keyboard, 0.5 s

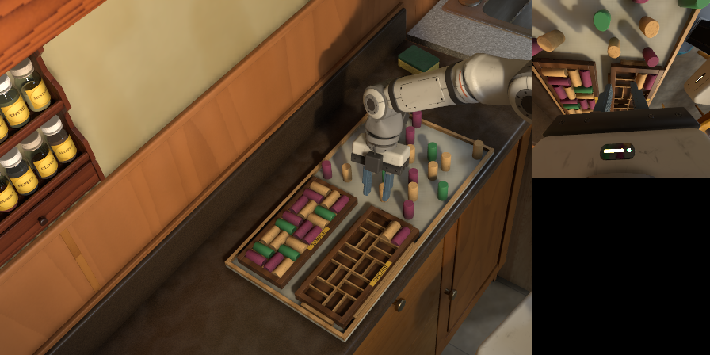R 72 1170 974, -13 96 -24, 87 -1 -49, 33. Base. Camera 2174, -11 74 66, 99 14 0

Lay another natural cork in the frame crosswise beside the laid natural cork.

> a20 f2 w36 i17 q9 l4
